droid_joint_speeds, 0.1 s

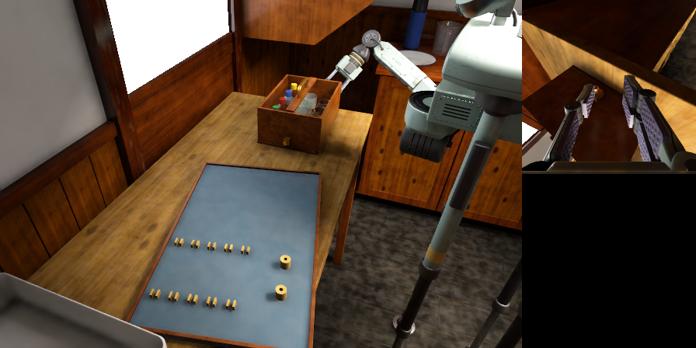R joints 92 78 -63 85 -65 94 65, 657 -323 57, 40 58 -71, -79 -18 -59, 39. Torso joints 584. Base. Camera 120 952 665, 45 -67 -59, -83 -55 -1

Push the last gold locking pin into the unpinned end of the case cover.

[0.20, 0.11, 0.14, -0.04, 0.17, 0.25, -0.06, 0.51, 0.000, 0.000, 0.000, 0.00]
